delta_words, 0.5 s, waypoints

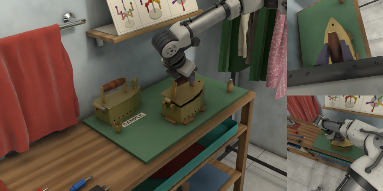R 123 444 940, 35 76 54, 68 19 -71, 29. Base. Camera 603, -3 47 88, 100 7 0

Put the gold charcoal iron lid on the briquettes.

R left 3 down 1 away 1 tipnear 4 tipright 5 close 29 B500500500
